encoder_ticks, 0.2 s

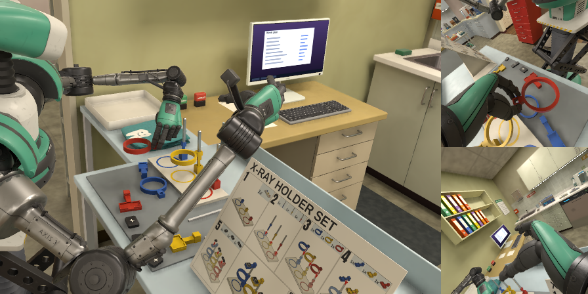R joints 60 34 -19 94 -78 52 -142, 559 -81 1291, -13 98 -16, 94 18 28, 96, tips 15 -12 123, 21 106 124, 4 106 125, -13 107 122, -28 104 102. L joints 51 67 -39 98 115 -98 -60, 391 289 978, -24 1 -97, 6 100 0, 14, tips 15 -32 124, 25 -60 126, 7 -61 125, -10 -42 56, -22 -42 51. Torso joints 269. Base. Camera 295 -970 1614, 21 87 -45, 98 -20 8
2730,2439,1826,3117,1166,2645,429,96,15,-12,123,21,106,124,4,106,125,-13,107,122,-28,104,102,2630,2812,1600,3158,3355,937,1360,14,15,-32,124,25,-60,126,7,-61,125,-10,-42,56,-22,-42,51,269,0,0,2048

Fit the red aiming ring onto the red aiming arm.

2730,2439,1827,3116,1167,2645,429,96,15,-12,123,21,106,124,4,106,125,-13,107,122,-28,104,102,2712,2728,1597,3075,3314,916,1444,0,17,-47,120,23,-52,123,6,-56,123,-10,-43,56,-21,-41,51,269,0,0,2048
